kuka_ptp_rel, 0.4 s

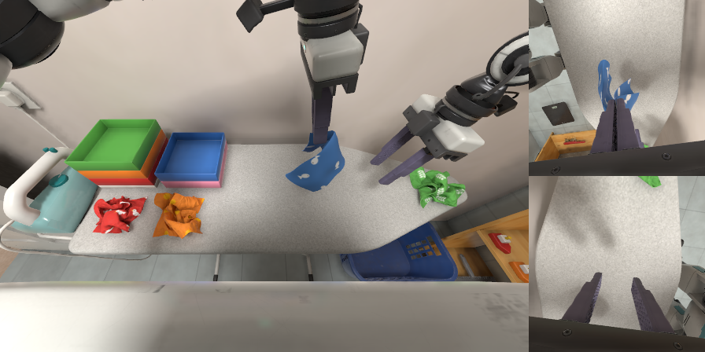R joints 101 71 -97 112 -76 84 -50, 409 -295 989, 1 21 -98, -100 0 -1, 50. L joints 109 3 -84 83 -70 87 -7, 400 -105 1113, 0 -21 -98, 100 0 0, 3. Torso joints 385. Base. Head 0 55. Camera 142 0 1343, 57 0 -82, 0 -100 0

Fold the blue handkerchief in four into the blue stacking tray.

R: PTP_REL {A1 0.03, A2 -0.02, A3 0.01, A4 0.06, A5 -0.01, A6 0.02, A7 0.08}
L: PTP_REL {A1 -2.90, A2 -0.05, A3 -2.30, A4 2.69, A5 -3.15, A6 -3.96, A7 1.51}
L: GRIP(0.0)
